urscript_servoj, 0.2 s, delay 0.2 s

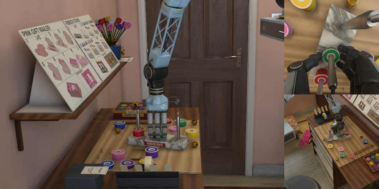R joints -20 73 -23 100 -108 -25 39, 677 25 68, 1 5 -100, 11 99 5, 52, tips 0 -40 176, 30 27 178, 0 35 179, -30 27 177. Torso joints 860. Camera 799 1703 680, -3 -97 -25, -100 5 -4
servoj([-0.3407, 1.2657, -0.3944, 1.7378, -1.8849, -0.4416, 0.6739])
rq_move(169)
set_thumb([0.000, -0.040, 0.176])
set_index([0.030, 0.027, 0.178])
set_middle([0.000, 0.035, 0.179])
set_ring([-0.030, 0.027, 0.177])
set_torso([0.860])

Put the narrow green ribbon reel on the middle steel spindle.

servoj([-0.3805, 1.2394, -0.4314, 1.7416, -1.9055, -0.4738, 0.7466])
rq_move(153)
set_thumb([0.000, -0.046, 0.176])
set_index([0.030, 0.034, 0.178])
set_middle([0.000, 0.040, 0.179])
set_ring([-0.030, 0.035, 0.178])
